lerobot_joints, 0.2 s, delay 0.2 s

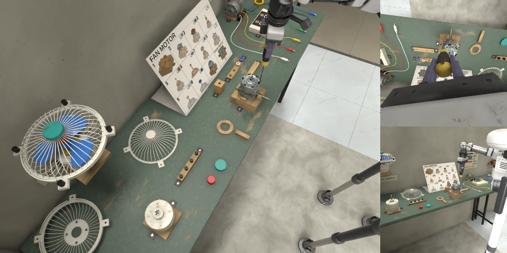R joints 63 105 -75 99 -73 102 -159, 719 -91 273, 1 -1 -100, -33 95 -1, 31. Torso joints 632. Base. Camera 563 596 913, 31 -39 -87, -84 -53 -6
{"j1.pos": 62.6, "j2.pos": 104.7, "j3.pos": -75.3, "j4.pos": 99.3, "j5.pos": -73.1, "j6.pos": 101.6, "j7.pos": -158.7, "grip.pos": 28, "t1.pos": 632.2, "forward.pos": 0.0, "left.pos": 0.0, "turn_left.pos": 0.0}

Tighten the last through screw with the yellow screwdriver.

{"j1.pos": 62.8, "j2.pos": 105.6, "j3.pos": -76.4, "j4.pos": 99.3, "j5.pos": -72.3, "j6.pos": 100.5, "j7.pos": -147.2, "grip.pos": 19, "t1.pos": 631.8, "forward.pos": 0.0, "left.pos": 0.2, "turn_left.pos": 0.0}
